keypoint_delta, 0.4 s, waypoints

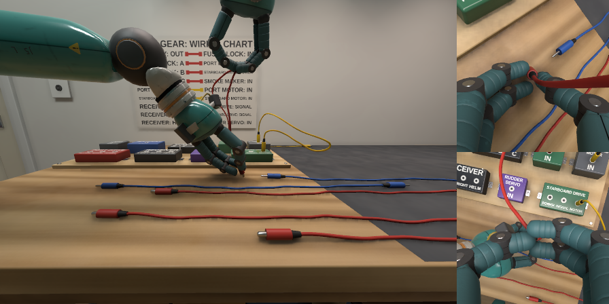R 15 -90 335, -15 91 40, 96 3 28, 0, tips 0 -6 129, 12 3 130, -12 4 131. L 16 93 300, 61 75 24, 66 -33 -67, 2, tips 0 10 146, 12 -12 147, -12 -7 147. Base. Head 0 13. Camera 124, 0 22 98, 100 0 0

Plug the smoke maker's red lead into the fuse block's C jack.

R500500500t500504497i500498499m500497498 L500500500497502503503499497t500490494i500508496m500506496
